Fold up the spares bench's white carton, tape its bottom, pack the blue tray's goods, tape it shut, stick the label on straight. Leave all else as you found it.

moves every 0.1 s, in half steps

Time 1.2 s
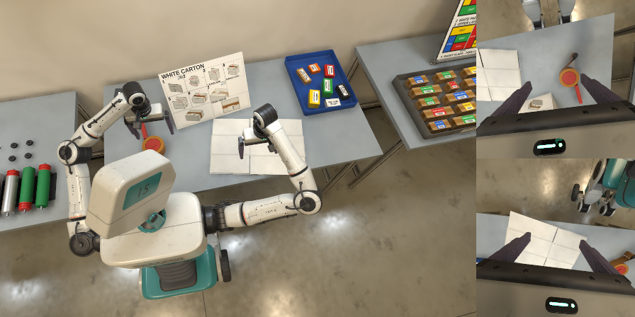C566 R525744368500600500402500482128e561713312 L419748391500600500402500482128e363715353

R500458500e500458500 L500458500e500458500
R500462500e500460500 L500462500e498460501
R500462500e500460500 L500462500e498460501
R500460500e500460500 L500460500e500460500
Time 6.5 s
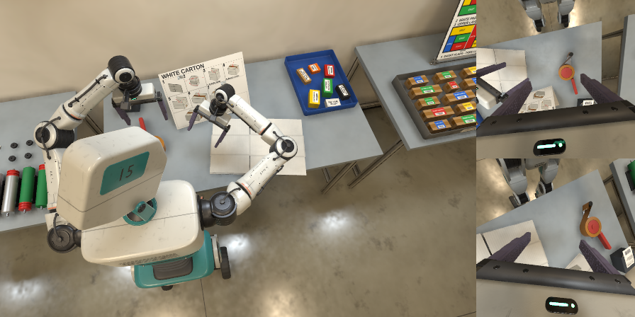C566 R465767398462590481415474546128e546723362 L419722391500600500402500482128e362687353

R500506500
R500502500499500498500
hold
hold
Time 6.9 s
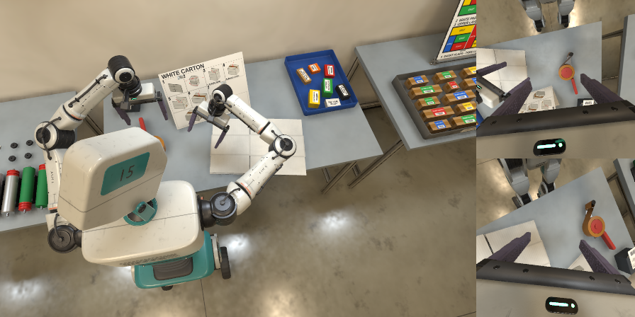C566 R465768398464591480415477546128e545723363 L419722391500600500402500482128e362687353

hold
R483506482507492496500 L495524489511480487500e438508492
R464512460512484493500 L491550475519460472500e383526481
R448514445514478490500 L479560477519452464500
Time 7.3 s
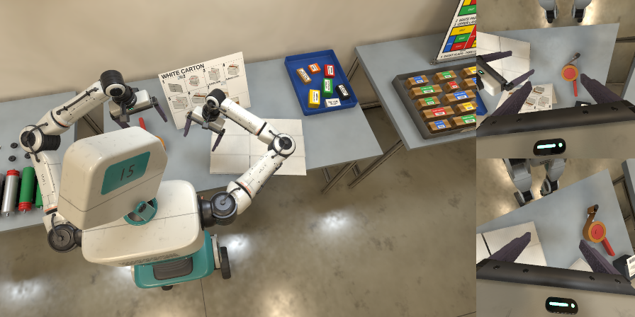C566 R460770392469594483410477538128e544723364 L417729388512599511408515464128e350689351

R442516439514476490500 L476560488518450458500
R441518435514476490500 L471560501511450456500
R438518430514476490500 L463558510502450452500
R435518428513476488500 L456558520493448450500
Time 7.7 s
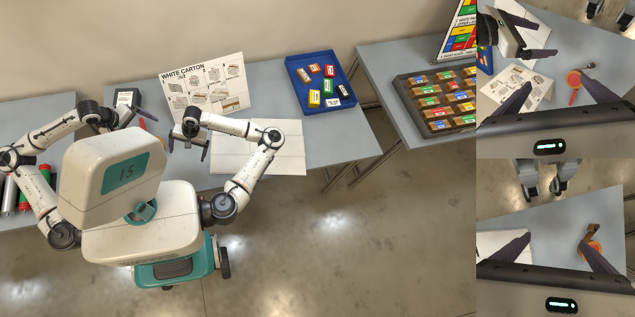C566 R447774377480597489403482518128e535723370 L410742389538589527439546435128e324705341

R433518429513476488500 L450558530485448450500
R436518430511476489500 L449558532473450453500
R438518432510476489500 L448556530463450454500
R441516435509476487500 L451554526456452458500
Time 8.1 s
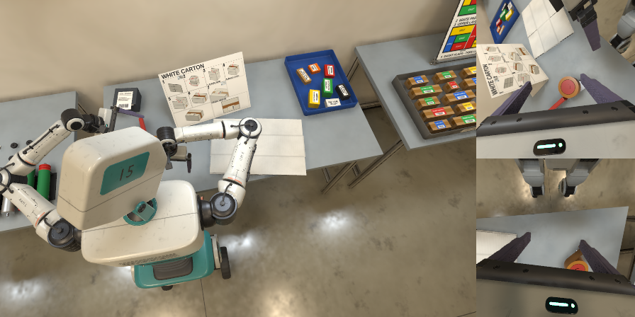C566 R432778362491600496400491498128e514722380 L398755396557578527488540409128e310721328

R447514442509476487500 L453554517450454461500e478532463
R456512452508478490500 L460552505448454466500
R464510460506482492500 L468546496449458472500
R479506475503490495500 L482528494466474482500
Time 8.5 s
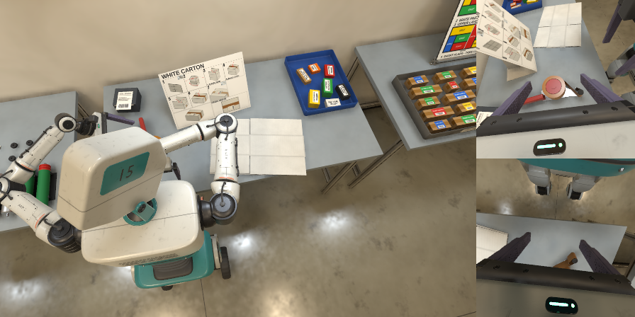C566 R423781351500600501401500483128e493720383 L390765397568571518524502403128e306727321

Re485492500
hold
L502500499
hold
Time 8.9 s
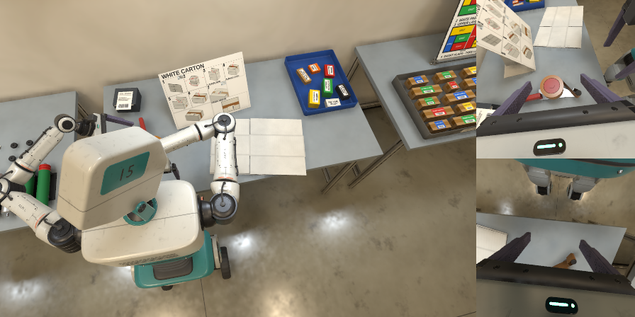C566 R423781351500600501401500483128e491719383 L390766397568571518526500403128e306728320

R500500500500498500500
R500500500 B499500502
R500500500500500500500 B498500507
B495500516
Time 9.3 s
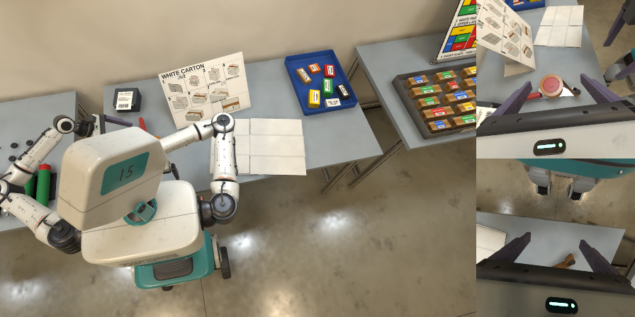C566 R422781351500600501402500481128e490719383 L389766395568571519527500404128e306728319

B492500525
L498500499 B489500533
L498500499500498500500 B487499541
B484499549
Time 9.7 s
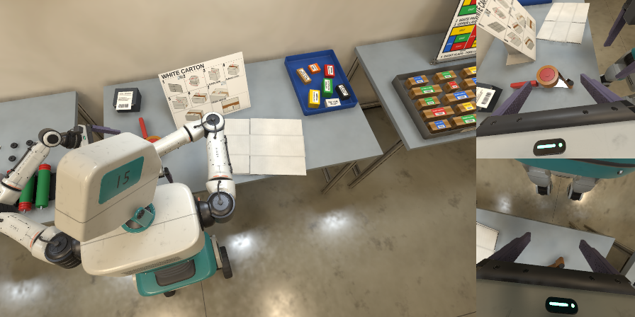C566 R416781344500600501405500470128e481719384 L377766384565571527538500408128e304728301

R498500499 B482499556
B480499562
L499500498 B478499567
B477499571
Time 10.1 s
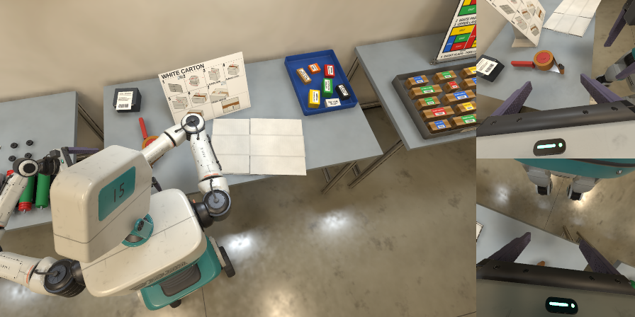C566 R406781329500600501412500452128e463719382 L361766362559571539556500417128e305728268

B476498575
B475498578
B475498579
L499498498 B475498580
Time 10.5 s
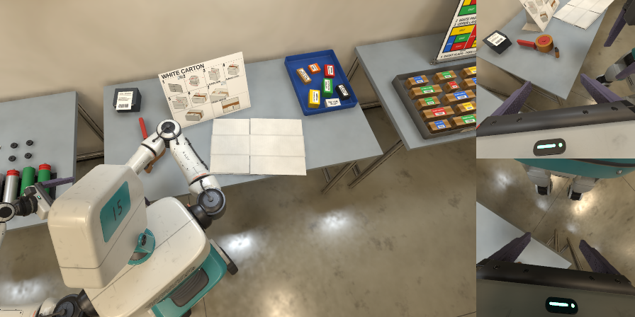C566 R399781310500600501426500432128e442719375 L347766331548571552574500433128e315728226

B474498580
L500500500 B475498578
B476498576
B477499573
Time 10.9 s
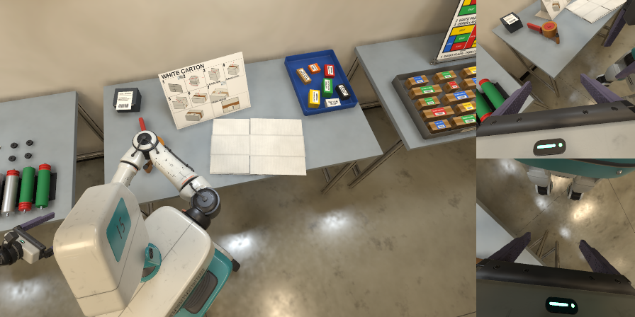C566 R397781290500600501445500417128e422719363 L341766298534571562588500452128e336728188

B478499568
B479499563
L501500502 B481499558
R501500502 B484499551
